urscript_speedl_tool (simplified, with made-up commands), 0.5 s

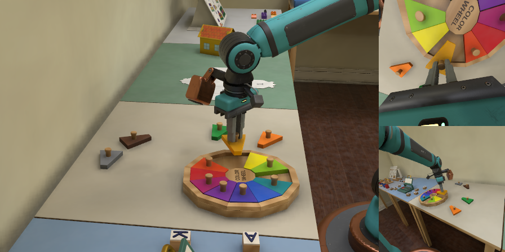R 116 541 1159, 0 100 8, -75 5 -66, 16. Camera 632, 0 41 91, 100 0 0

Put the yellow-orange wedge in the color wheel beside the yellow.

speedl(in_tool([0.010, 0.005, 0.031, -0.01, 0.00, 0.04]), a=5)
rq_move(254)
